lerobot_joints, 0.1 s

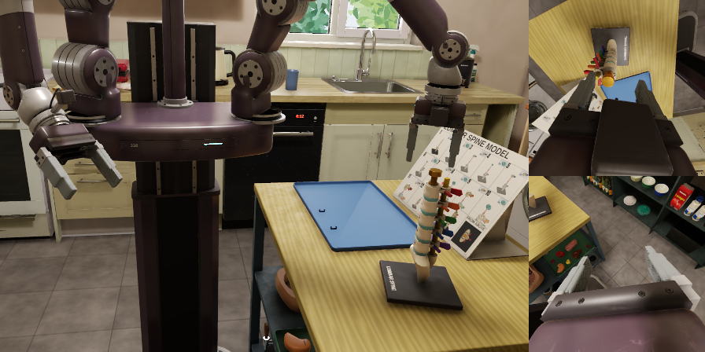R joints 41 -7 53 136 98 52 -12, 299 -163 303, 58 53 -62, 74 -65 13, 94. L joints 54 17 26 91 0 46 -87, 295 513 329, 1 0 -100, -53 -84 0, 73. Torso joints 846. Base. Camera 1101 -48 627, -90 23 -36, 22 97 4
{"right_j1.pos": 40.6, "right_j2.pos": -7.4, "right_j3.pos": 53.0, "right_j4.pos": 136.0, "right_j5.pos": 98.0, "right_j6.pos": 51.8, "right_j7.pos": -11.6, "right_grip.pos": 100, "left_j1.pos": 54.2, "left_j2.pos": 16.7, "left_j3.pos": 25.9, "left_j4.pos": 91.3, "left_j5.pos": 0.4, "left_j6.pos": 45.9, "left_j7.pos": -86.8, "left_grip.pos": 78, "t1.pos": 846.4, "forward.pos": 0.0, "left.pos": 0.0, "turn_left.pos": 0.0}

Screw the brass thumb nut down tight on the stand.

{"right_j1.pos": 40.6, "right_j2.pos": -7.4, "right_j3.pos": 53.0, "right_j4.pos": 136.0, "right_j5.pos": 98.0, "right_j6.pos": 51.8, "right_j7.pos": -11.6, "right_grip.pos": 100, "left_j1.pos": 47.8, "left_j2.pos": 12.9, "left_j3.pos": 26.0, "left_j4.pos": 94.4, "left_j5.pos": 0.3, "left_j6.pos": 46.4, "left_j7.pos": -86.6, "left_grip.pos": 89, "t1.pos": 846.4, "forward.pos": -0.2, "left.pos": -0.1, "turn_left.pos": 0.0}
